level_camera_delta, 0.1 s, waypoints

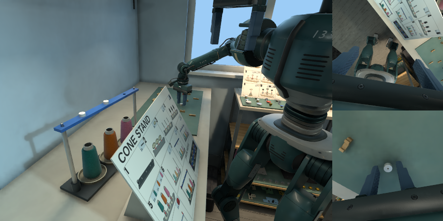R 107 442 1072, 1 100 2, -69 -1 73, 34. L 154 38 478, 0 100 0, -41 0 91, 110. Base. Camera 1295, 1 42 91, 100 -3 0

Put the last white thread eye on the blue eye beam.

R499504499499500499500 B500500500
